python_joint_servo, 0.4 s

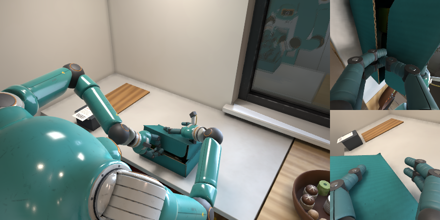R joints 44 15 -11 76 75 -63 48, 584 8 111, 30 87 -39, 88 -42 -24, 76, tips 0 -47 146, 12 46 146, -12 46 146. L joints 89 38 -99 123 21 -75 -63, 452 3 93, 70 -22 -68, 69 -2 72, 0, tips 0 -4 140, 12 -4 145, -12 -4 145. Torso joints 476. Base. Camera -226 -480 847, 69 46 -56, 56 -83 1
right.servo_j([0.775, 0.262, -0.191, 1.327, 1.306, -1.093, 0.840])
right.gripper.move(0.076)
right.move_thumb(0.000, -0.047, 0.146)
right.move_index(0.012, 0.046, 0.146)
right.move_middle(-0.012, 0.046, 0.146)
left.servo_j([1.557, 0.668, -1.727, 2.145, 0.360, -1.316, -1.098])
left.gripper.move(0.000)
left.move_thumb(0.000, -0.004, 0.140)
left.move_index(0.012, -0.004, 0.145)
left.move_middle(-0.012, -0.004, 0.145)
torso.move(0.476)
base.move(0.000, 0.000, 0.000)

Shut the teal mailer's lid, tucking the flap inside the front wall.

right.servo_j([0.694, 0.241, -0.211, 1.372, 1.271, -0.984, 0.618])
right.gripper.move(0.075)
left.servo_j([1.562, 0.676, -1.723, 2.211, 0.340, -1.389, -1.075])
left.move_thumb(0.000, -0.016, 0.134)
left.move_index(0.012, 0.011, 0.138)
left.move_middle(-0.012, 0.012, 0.138)
torso.move(0.474)
